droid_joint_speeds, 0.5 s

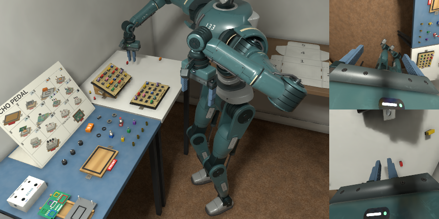R joints 84 84 -108 99 -96 66 -41, 367 -481 918, 1 -1 -100, 85 -53 1, 19. L joints 126 83 -93 127 -66 112 -105, 292 338 1209, 0 0 -100, 43 -90 0, 110. Torso joints 488. Base. Camera 618 1064 1817, -21 -73 -65, -95 31 -4

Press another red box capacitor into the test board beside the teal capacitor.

[0.04, -0.19, -0.17, -0.66, 0.32, -0.16, -0.59, 0.83, 0.00, 0.01, 0.00, 0.01, 0.00, 0.00, 0.00, 0.00, 0.002, 0.000, 0.000, 0.000]
